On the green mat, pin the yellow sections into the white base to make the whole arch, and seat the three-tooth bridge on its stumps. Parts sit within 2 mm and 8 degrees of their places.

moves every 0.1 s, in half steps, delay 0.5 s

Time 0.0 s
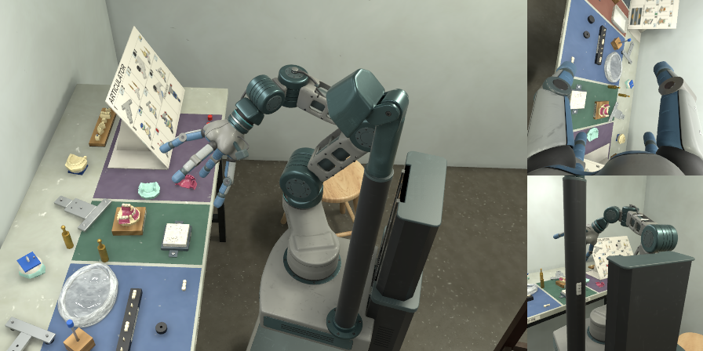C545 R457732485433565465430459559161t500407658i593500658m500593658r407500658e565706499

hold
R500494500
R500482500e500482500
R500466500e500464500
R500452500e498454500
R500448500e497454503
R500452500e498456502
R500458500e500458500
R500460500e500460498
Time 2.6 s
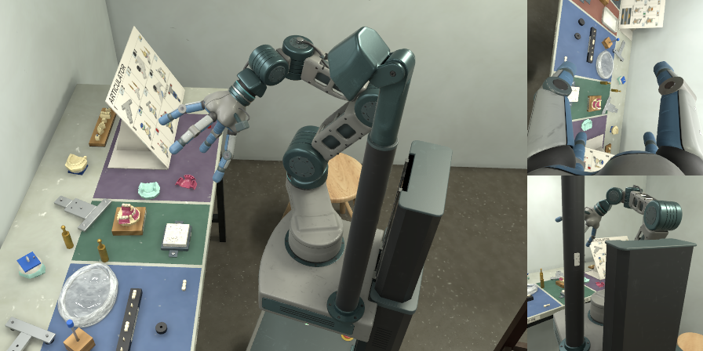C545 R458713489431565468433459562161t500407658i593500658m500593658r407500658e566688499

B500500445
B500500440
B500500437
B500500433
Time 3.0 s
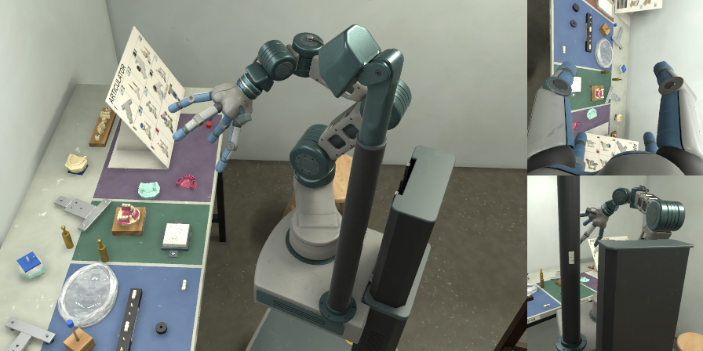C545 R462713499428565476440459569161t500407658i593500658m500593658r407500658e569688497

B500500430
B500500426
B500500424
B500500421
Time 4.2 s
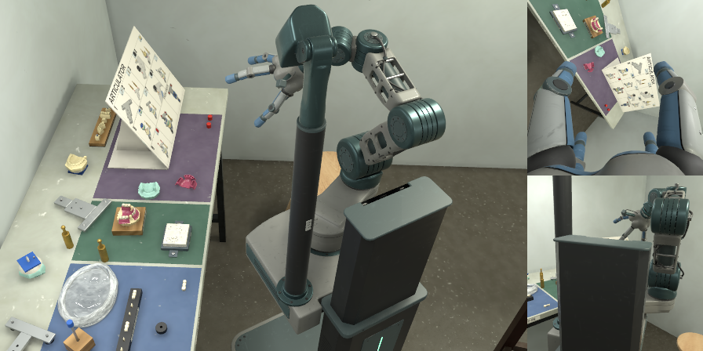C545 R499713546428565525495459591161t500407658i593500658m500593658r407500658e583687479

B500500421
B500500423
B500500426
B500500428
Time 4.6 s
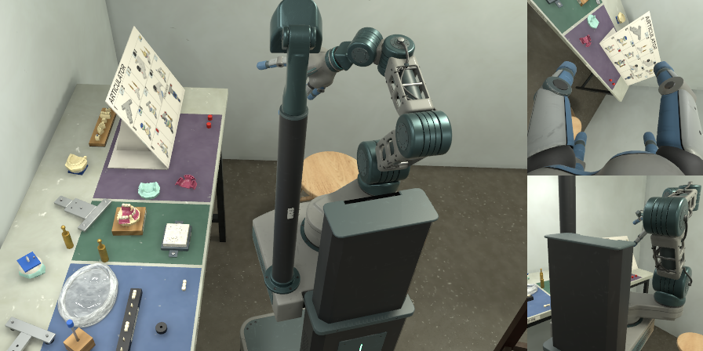C545 R524713557439565544521459589161t500407658i593500658m500593658r407500658e584687467

B500500432
B500500436
B500500440
B500500444
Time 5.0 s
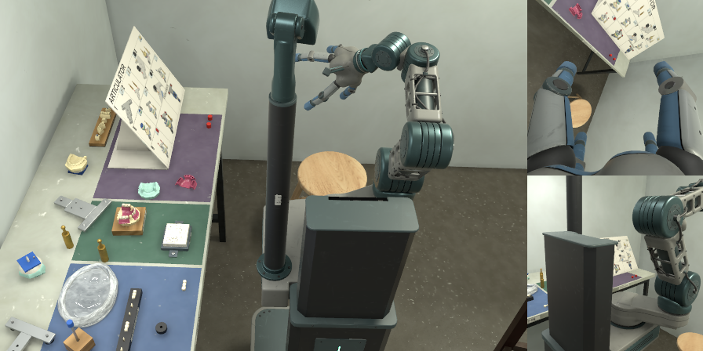C545 R546713560451565558542459581161t500407658i593500658m500593658r407500658e583687459

B500500448
B500500453
B500500459
B500500465
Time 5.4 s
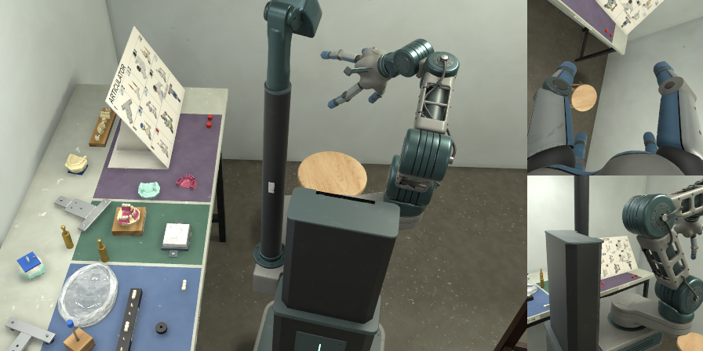C545 R563713559462565566556459572161t500407658i593500658m500593658r407500658e582687453

B500500470
B500500475
R498500500 B500500480
B500500486
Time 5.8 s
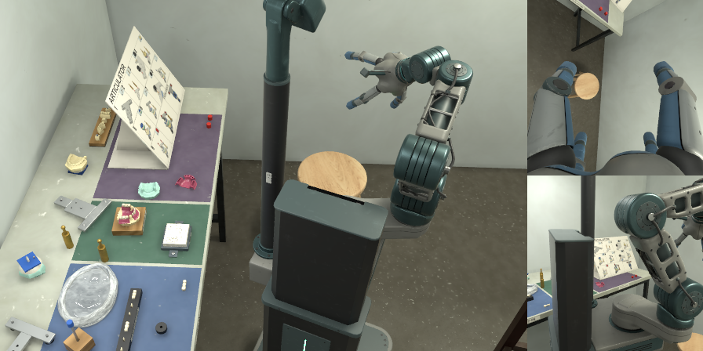C545 R578713555474565571567459562161t500407658i593500658m500593658r407500658e578687447

B500500493
hold
B501500504
B503500510
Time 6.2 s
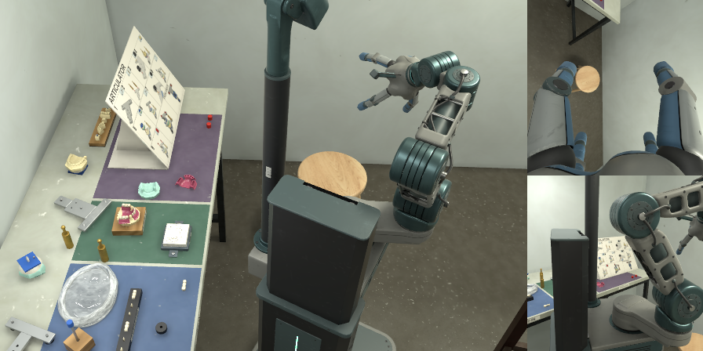C545 R585713553480565573572459556161t500407658i593500658m500593658r407500658e577687445

R500500502 B504500517
B505500522
B506500526
B508500531
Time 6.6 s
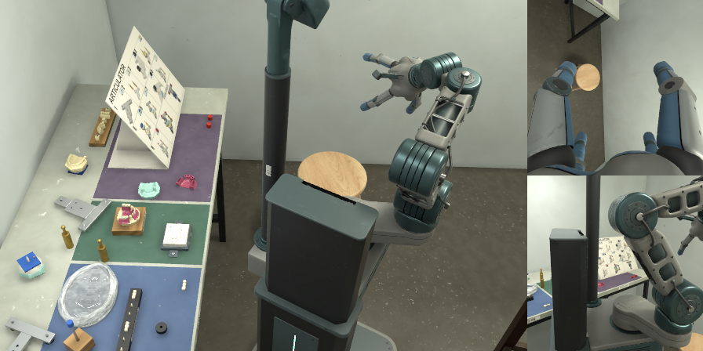C545 R586713552481565573573459555161t500407658i593500658m500593658r407500658e576688445

B510500536
R498500500 B511500541
R498500500 B511501546
B512501551
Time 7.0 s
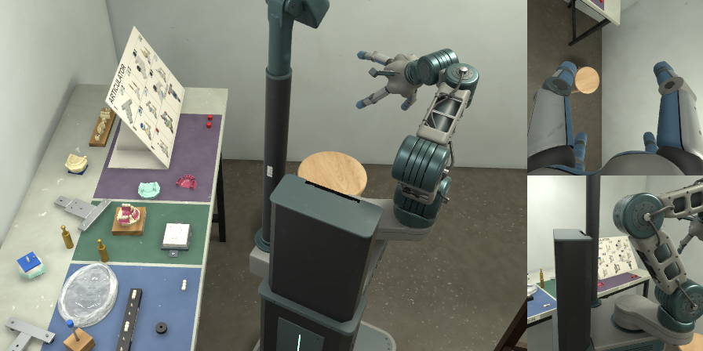C545 R583713556477565572570459559161t500407658i593500658m500593658r407500658e578688447

B514501554
B516501557
B516501561
B517501565
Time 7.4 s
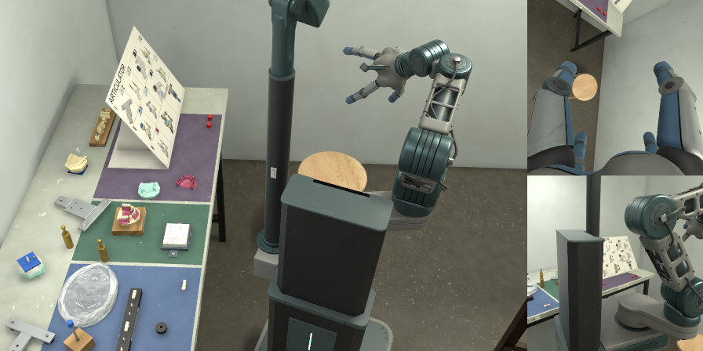C545 R572713564467565568561459568161t500407658i593500658m500593658r407500658e583688456

B518501568
B519501571
B519501574
R498500500 B519502577
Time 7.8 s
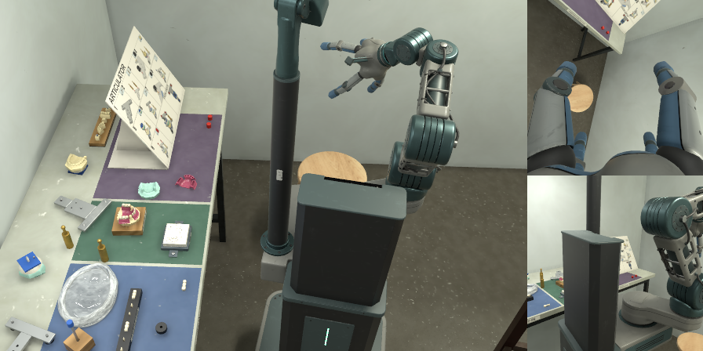C545 R557713573456565561548459578161t500407658i593500658m500593658r407500658e588688469

B520502579
B521502579
B521502580
B521502582
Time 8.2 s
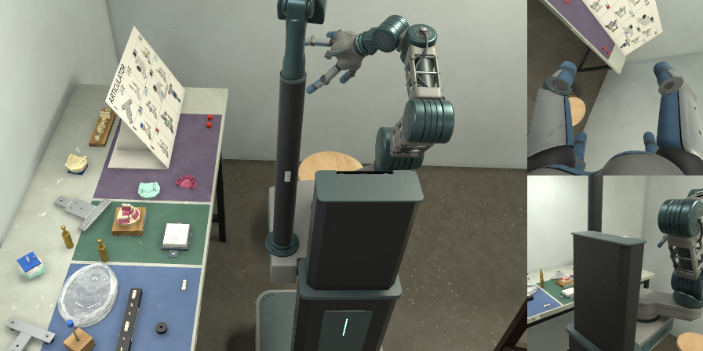C545 R540713579445565552532459585161t500407658i593500658m500593658r407500658e590688481

B522502582
B522502582
B521502582
B521502581
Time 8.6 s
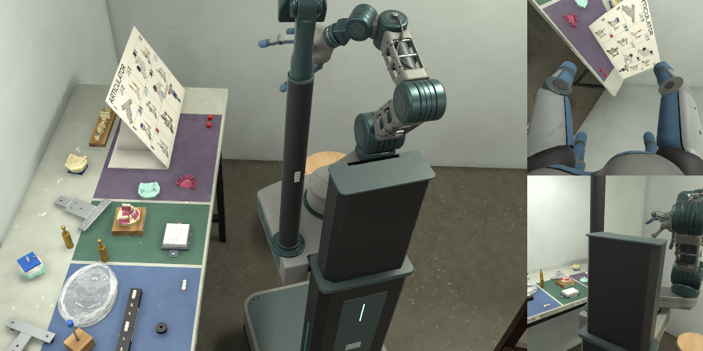C545 R513713582432565534507459591161t500407658i593500658m500593658r407500658e588688504

B521502580
B521502579
B520502578
B520502576
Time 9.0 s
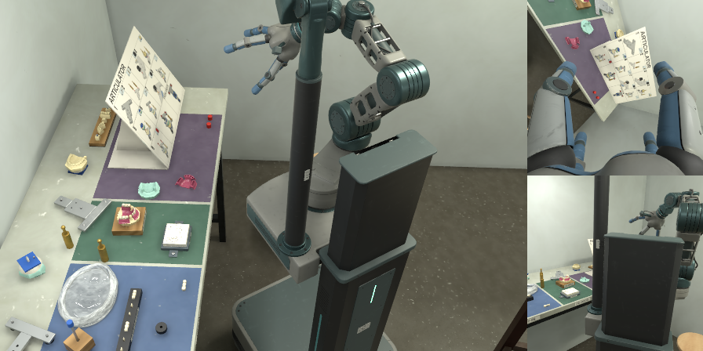C545 R488713578426565516483459590161t500407658i593500658m500593658r407500658e581688522

B519502574
B518502571
B518502568
B517502565
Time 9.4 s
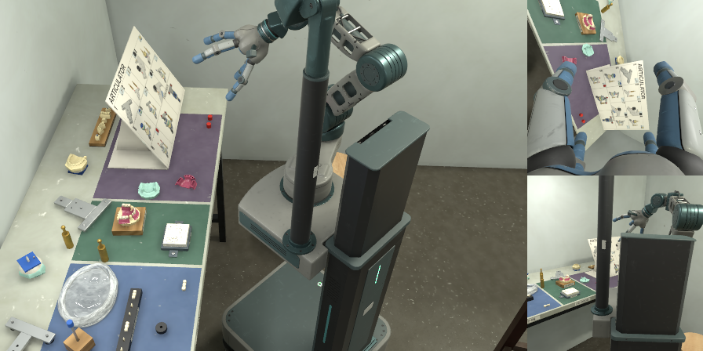C545 R466713568424565496461459582161t500407658i593500658m500593658r407500658e570688537

B516502562
B515502558
B514502554
B513502550
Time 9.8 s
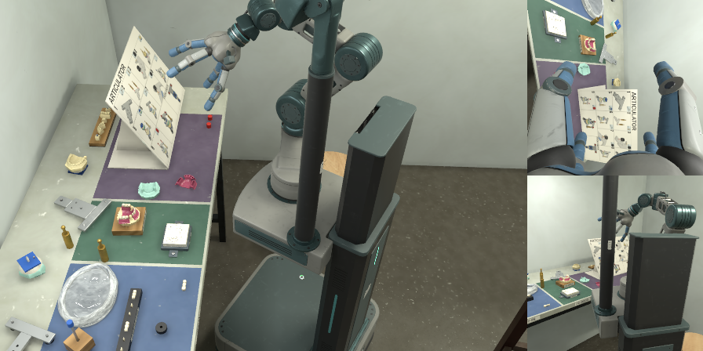C545 R449713554427565479443459571161t500407658i593500658m500593658r407500658e557688548

B512502546
B510502541
B509502536
B508502532
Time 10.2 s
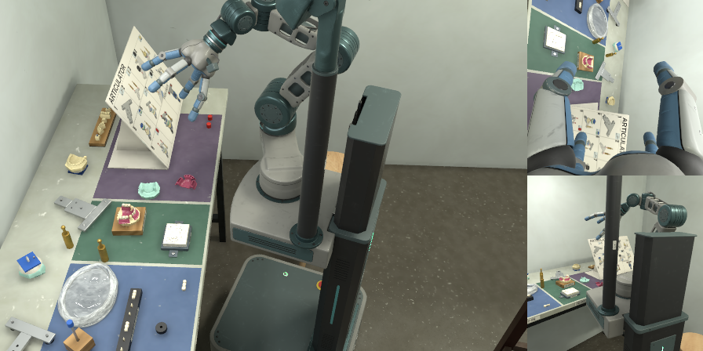C545 R439713542431565468432459561161t500407658i593500658m500593658r407500658e548688553

R500500502 B507501527
B505501522
B504501518
B502501513
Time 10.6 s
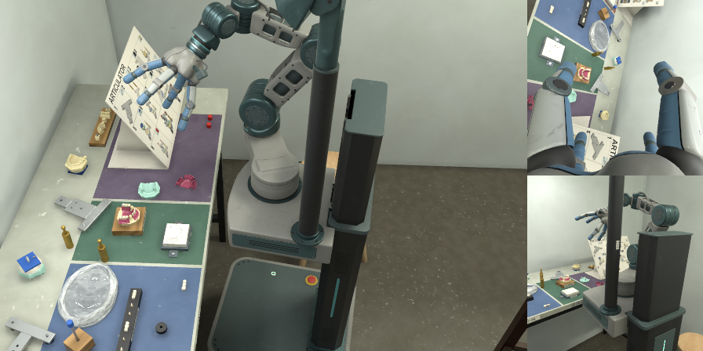C545 R432713531437565458424459551161t500407658i593500658m500593658r407500658e538688557

B501501507
hold
hold
hold
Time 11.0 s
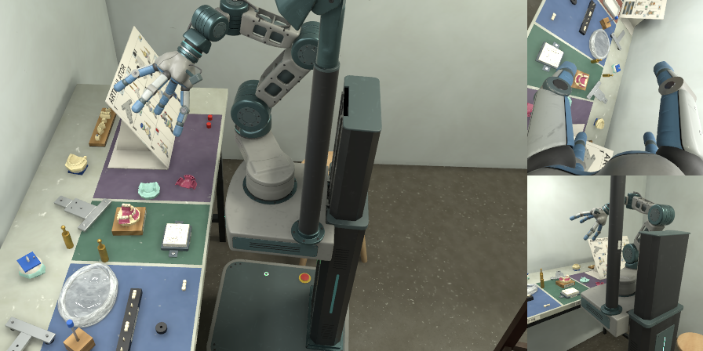C545 R428713525440565454421459545161t500407658i593500658m500593658r407500658e532688558

R489506498496504493500t500512500i488500500m500488500r512500500 B500500500
R477516497492510483500
R460530496488518474500t500511499i489500499m500489499r511500499
R451542492487524466500t500510499i490500499m500490499r510500499
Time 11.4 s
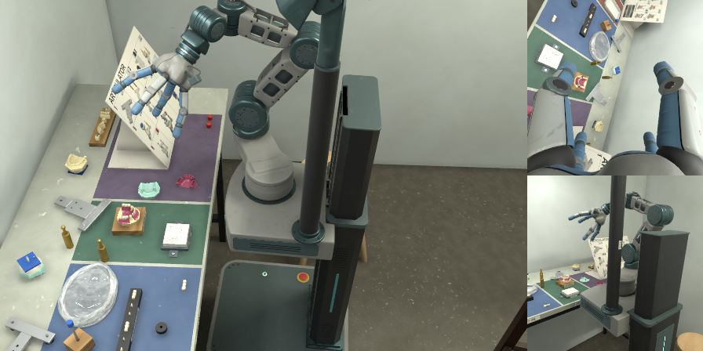C545 R428713523441565453420459544161t500407658i593500658m500593658r407500658e530688559

R446556485487530458500t500512500i489500500m500489500r511500500
R440568480487534452500t500511500i488500500m500488500r512500500
R444578475491536451500t500505501i493500501m500493501r507500501
R451586474498538451500t500516500i476500500m500476500r524500500
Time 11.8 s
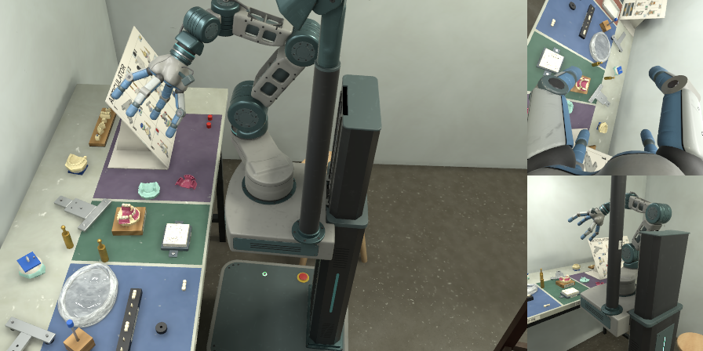C545 R423716523445569453419471551144t500419658i582500658m500581658r419500658e525685560

R461594470502540454500t500505500i494500500m500494500r506500500
R468598468507540458500t500514499i479500498m500479498r521500498
R477602468513540458500t500493499i509500499m500509499r491500499
R483602469518540461500t500492500
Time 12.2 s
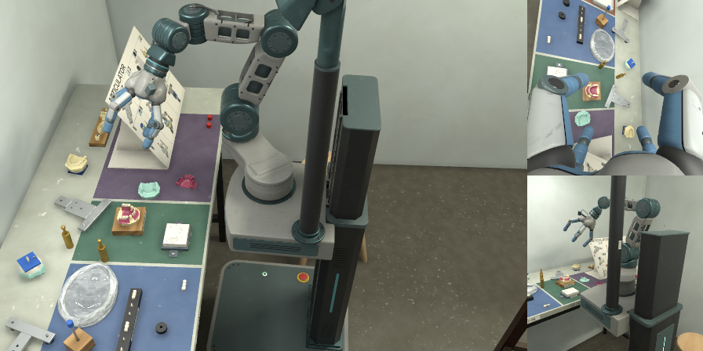C545 R413729520458579456427499569120t500431657i570500658m500570658r430500658e511681561

R491600469521540467500
R500594473525538474500
R506580480524532480500
R507566486521526485500
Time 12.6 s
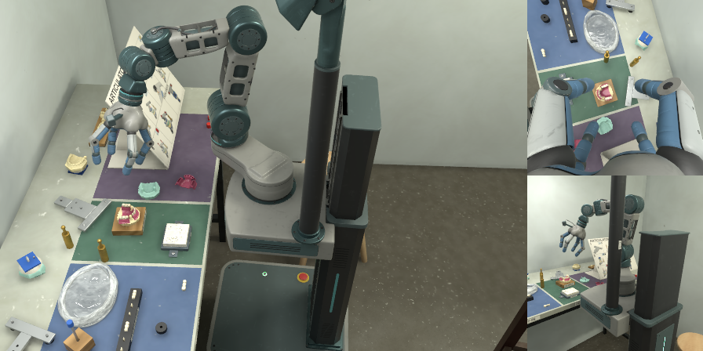C545 R405752513479593470457519588092t500443657i554500658m500554658r446500658e484676556

R508552490518520490500
R507540492515516493500
R505522497509508496500
R502506500
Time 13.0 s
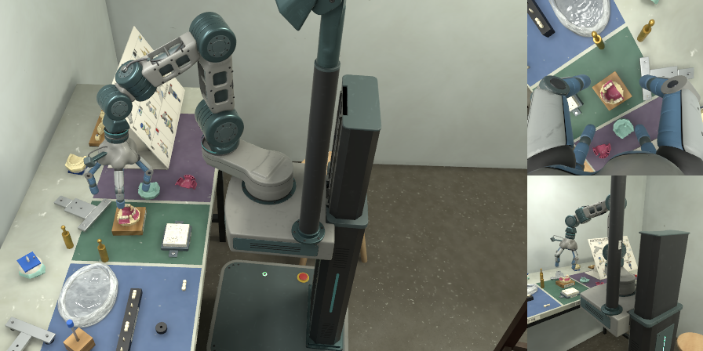C545 R405770508493599487484512598113t500434658i566500657m500566657r434500657e470675547

hold
hold
hold
hold
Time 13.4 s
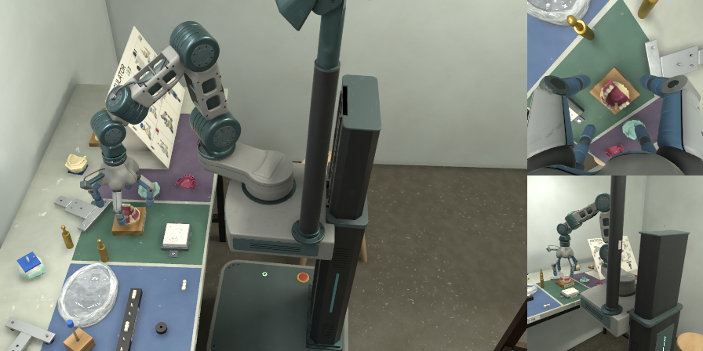C545 R406781507500600500499500600114t500434658i566500657m500566657r434500657e459676538

R500516500
R500532500
R500544500
R500546500
R500548500
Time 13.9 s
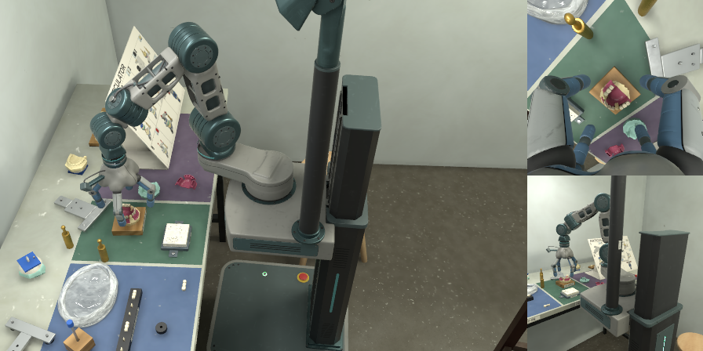C545 R406781507500600500498500600114t500434658i566500657m500566657r434500657e458676537

R500548500e471512490
R500540500
R500528502
R500514500
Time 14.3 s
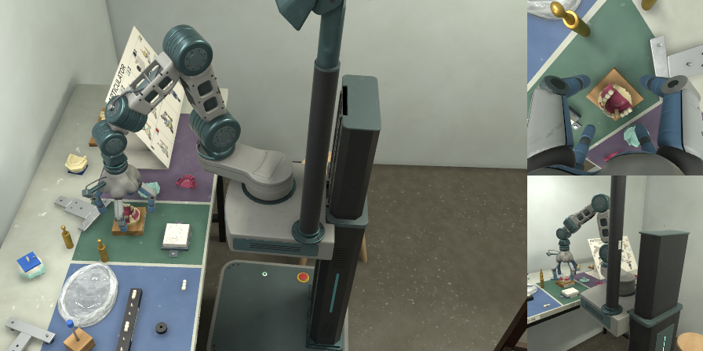C545 R406788507501600500498500600114t500434658i566500657m500566657r434500657e455677535

hold
hold
Rt500505500i495500500m500495500r505500500
hold
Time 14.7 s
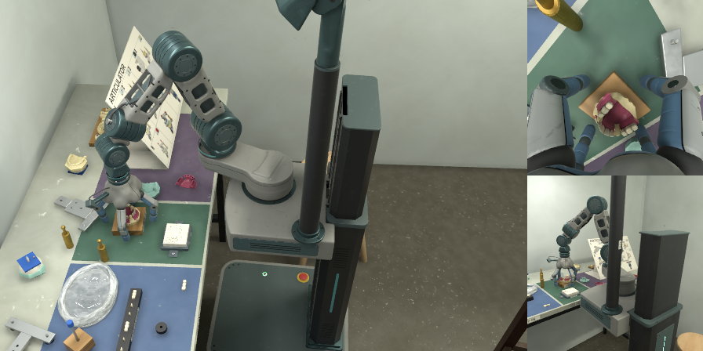C545 R406797507501600500498500600114t500434658i566500657m500566657r434500657e449680532

Ri495500500m500495500r505500500
Rt500505500i495500500m500495500r505500500
Rt500505500i495500500m500495500r505500500
Rt500505500i495500500m500495500r505500500
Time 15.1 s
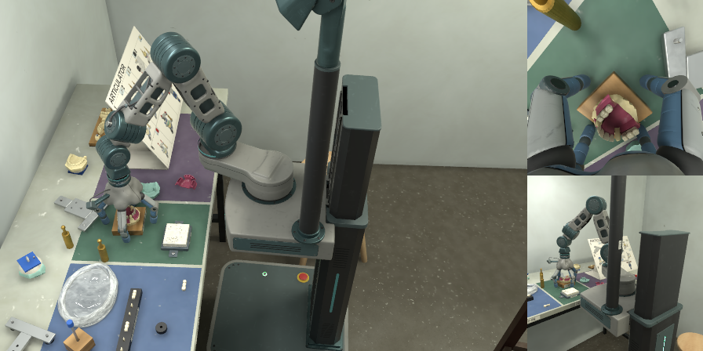C545 R406798507500600500498500600114t500434658i566500657m500566657r434500657e448680531

Rt500505500i495500500m500495500r505500500
Rt500505500i495500500m500495500r505500500
Rt500505500i495500500m500495500r505500500
Rt500500499i495500500m500495500r505500500
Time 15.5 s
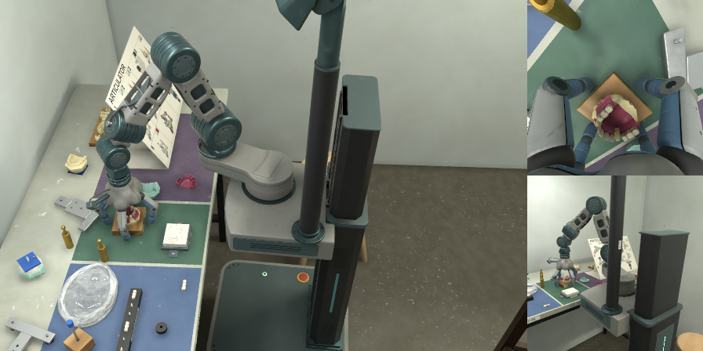C545 R406798507500600500498500600101t500440658i560500657m500560657r440500657e448680531

Rt500499500i495500500m500499500r505500500
Ri495500500r505500500
Ri500500501m500501500r505500500
Rt500502500i497500500m500497500r503500500
